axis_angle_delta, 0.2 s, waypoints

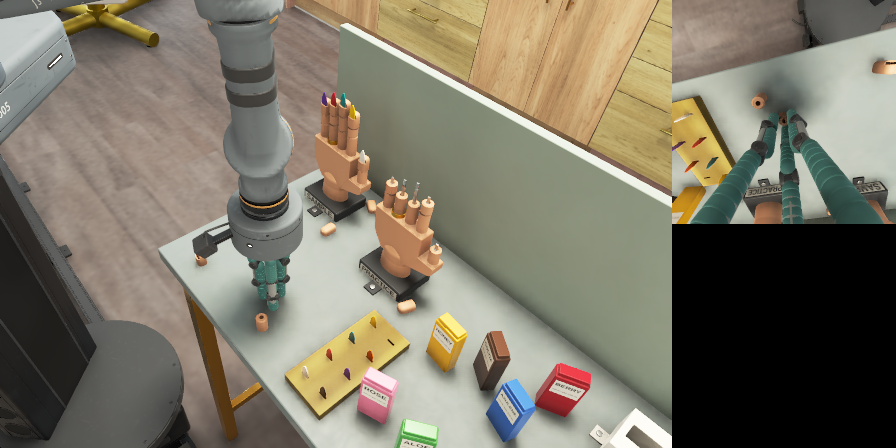R 497 -53 25, 0 0 -100, -97 23 0, 17. Base. Camera 625 -529 682, -5 70 -71, 99 11 4

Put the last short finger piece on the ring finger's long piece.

position: 0.0 0.0 0.0; rotation: 0.77 0.63 0.12 0.1; gripper: 1.1
base: 0.0 0.0 0.0
